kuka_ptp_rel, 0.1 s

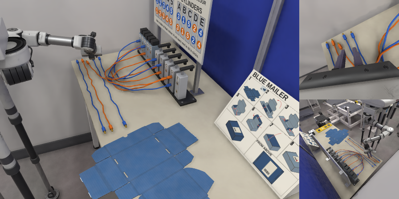R joints -101 86 98 123 142 95 -100, 581 407 89, 14 70 -70, 98 -21 -1, 22. Torso joints 649. Base. Camera 447 -968 847, 26 73 -63, 94 -33 0

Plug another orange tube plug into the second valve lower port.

PTP_REL {A1 0.60, A2 0.65, A3 1.48, A4 -1.86, A5 -0.66, A6 0.49, A7 -3.30}
